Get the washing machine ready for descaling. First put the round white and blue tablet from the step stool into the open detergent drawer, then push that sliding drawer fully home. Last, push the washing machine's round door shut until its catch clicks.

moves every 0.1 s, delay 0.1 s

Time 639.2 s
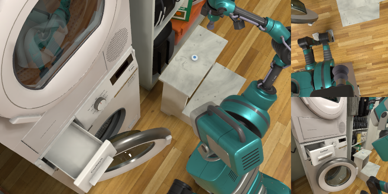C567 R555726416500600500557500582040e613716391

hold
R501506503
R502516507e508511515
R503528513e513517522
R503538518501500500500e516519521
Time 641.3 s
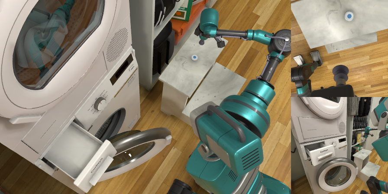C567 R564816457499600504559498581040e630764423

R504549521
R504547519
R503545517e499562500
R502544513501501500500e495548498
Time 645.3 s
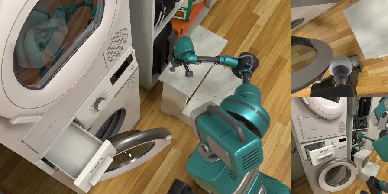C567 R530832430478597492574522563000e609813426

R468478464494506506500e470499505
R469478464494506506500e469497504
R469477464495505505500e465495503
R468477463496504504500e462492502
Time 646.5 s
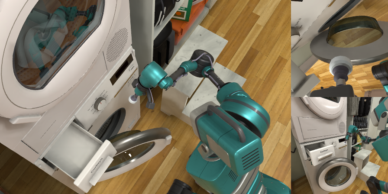C567 R487802382458589483579545542000e559803424

R469477463497504504500e465479481
R468478464497504504500e465483476
R468480464496504504500
R467482462496504505500
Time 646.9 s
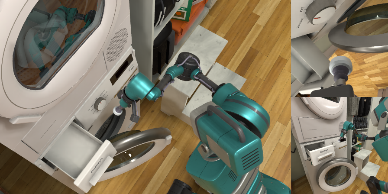C567 R473792366454587481579550535000e542794416

R467485461498503504500
R466489461499502502500
R466495461499501502500
R467502462499501502500
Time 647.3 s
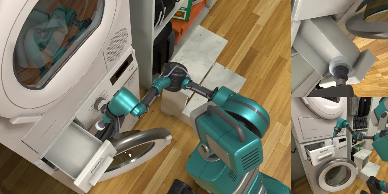C567 R458786349450584481579554530000e529787401

R472513469500501498500e484494466
R478524477502501493500e488495470
R486530487504501490500e492498476
R493533495505500488500
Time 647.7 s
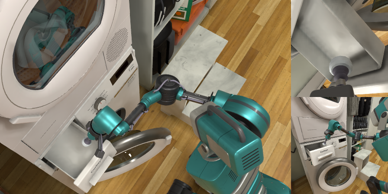C567 R447793336455588483582548530000e521784385

R497532499504500488500
R498528500504500490500
R499521500503500494500
R499515500501500497500
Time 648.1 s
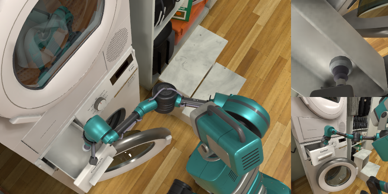C567 R445806335469595489589533532000e518785377

R500511500
R500508500500500500530
hold
hold
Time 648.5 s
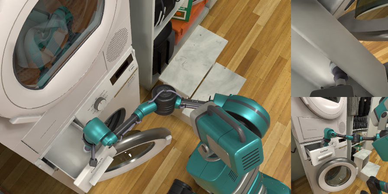C567 R445810335471595489589531532000e518788376

hold
hold
hold
hold
hold
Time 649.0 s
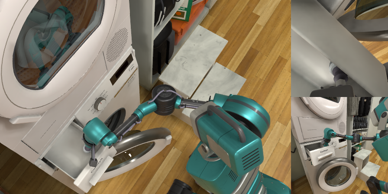C567 R445810335471595489589531532040e518788376

hold
hold
hold
R501494501499500503500
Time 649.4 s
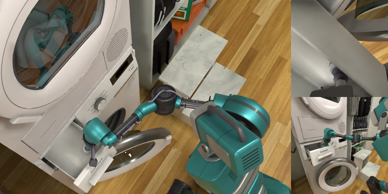C567 R445810335471595489589531532040e518788376

R501486501497500507500
R502477500496500511500
R504472499495500514500e507501521
R507470498496500516500e507499521
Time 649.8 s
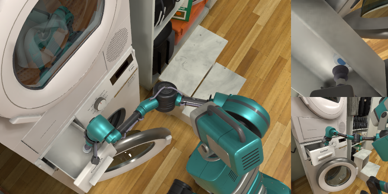C567 R446804335462591486586541531040e520788381

R511471496499501516500
R517473492504503515500
R523476489508504514500
R526483487510504514500
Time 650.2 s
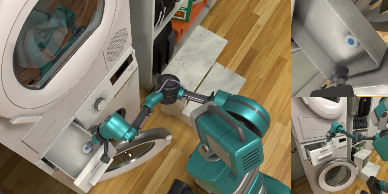C567 R451792333441579486574560529040e522788388

R528490486510505514500
R528495485510505514500e499495499
R528499484510505514500e497494495
R525505485510505513500e496496491
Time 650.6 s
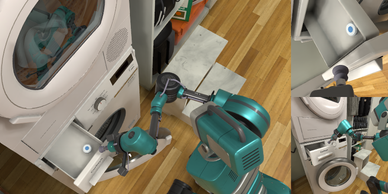C567 R463786327424565502562570535040e522785388

R521511487510505513500
R512520492510504513500
R503528496509504512500
R495526501507503509500e500505498
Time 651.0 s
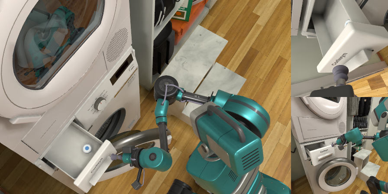C567 R472791322413547517549576542040e520785384

R488519506504502505500e501502502
R482512511e502502506
R479506514500501501500
R480502515500502502500e503507506
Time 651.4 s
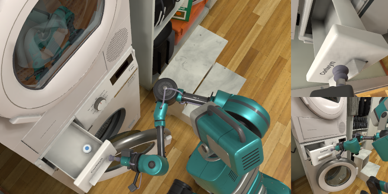C567 R467800324410538523544577545040e521787385

R480501514501503502500e502512502
R475500517501506503500e501512499
R469500521501508505500e501514497
R465500524501509506500e500510496
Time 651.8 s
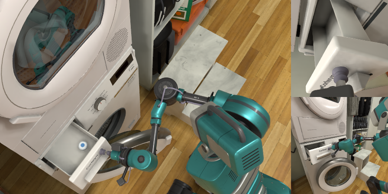C567 R458800331410534528544579544040e522791386

R464501525501509507500e499509493
R465501524501509507500e499510490
R468501523501508505500
R474500518501505504500
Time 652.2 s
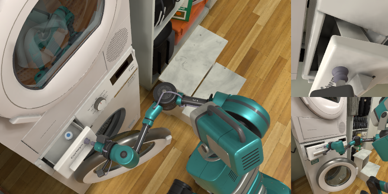C567 R442801341412525541542582539040e521796382

R480500514501503503500
R484500511
R486500510
R488500509
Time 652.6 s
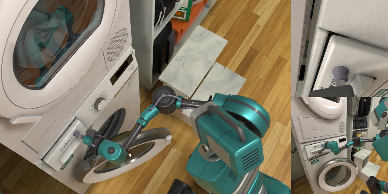C567 R433800348414521547541583538040e520796379

R489500508e499495499
R490500507
R491500507
R494500505
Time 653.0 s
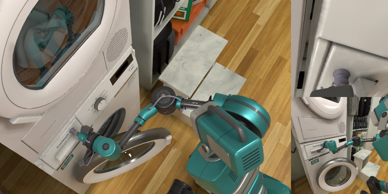C567 R428801351414521546541583538040e520795379

hold
hold
R504499500
R514499494
R526500486e502503508
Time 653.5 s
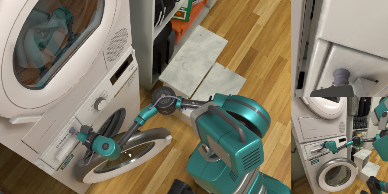C567 R429800351414520546540583538040e520795379

R535502481e503504508
R539505481500499498500e504507509
R541509484500497496500e506510511
R545515487500494493500e509513515
